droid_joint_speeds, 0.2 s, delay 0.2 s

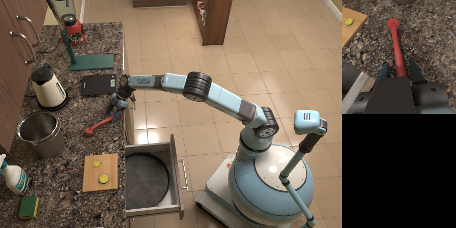R joints -46 48 -35 82 79 59 -103, 871 469 946, 10 66 -74, 99 -15 0, 52. Camera 19 1040 2237, 36 -49 -79, -78 -62 2

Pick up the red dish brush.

[0.00, 0.01, 0.01, -0.01, 0.01, -0.01, 0.00, 0.50]
